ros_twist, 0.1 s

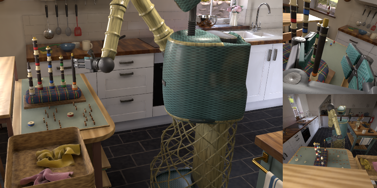R 658 -175 260, 54 -83 -12, -84 -54 -4, 66. Base. Camera 723 1599 741, -22 -91 -36, -97 23 1

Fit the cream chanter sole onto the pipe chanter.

twist: {linear: {x: -0.028, y: -0.077, z: 0.240}, angular: {x: 0.42, y: 0.10, z: -0.09}}
gripper: {position: 0.066}
cmd_vel: {linear: {x: 0.000, y: 0.000}, angular: {z: 0.00}}
